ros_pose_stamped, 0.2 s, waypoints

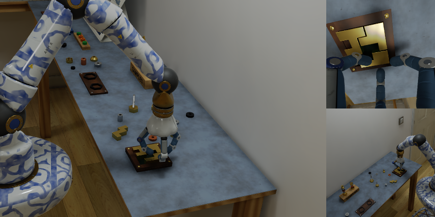R 489 63 31, 2 -1 -100, 86 -51 2, 31, tips 0 -28 133, 24 15 133, -12 7 133. Base. Camera 194 -1118 881, 21 85 -49, 98 -19 8
pose: {position: {x: 0.4892, y: 0.0633, z: 0.0306}, orientation: {x: 0.868, y: 0.496, z: 0.005, w: 0.009}}
gripper: {position: 0.0306}
thumb: {thumb_x: 0.0000, thumb_y: -0.0278, thumb_z: 0.1335}
index: {index_x: 0.0237, index_y: 0.0151, index_z: 0.1326}
middle: {middle_x: -0.0120, middle_y: 0.0070, middle_z: 0.1327}
base: {forward: 0.0000, left: 0.0000, turn_left: 0.000}

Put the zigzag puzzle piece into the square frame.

pose: {position: {x: 0.4792, y: 0.0838, z: 0.0486}, orientation: {x: 0.868, y: 0.496, z: 0.005, w: 0.009}}
gripper: {position: 0.0444}
thumb: {thumb_x: 0.0000, thumb_y: -0.0312, thumb_z: 0.1330}
index: {index_x: 0.0288, index_y: 0.0171, index_z: 0.1336}
middle: {middle_x: -0.0236, middle_y: 0.0135, middle_z: 0.1327}
base: {forward: -0.0002, left: 0.0000, turn_left: 0.000}
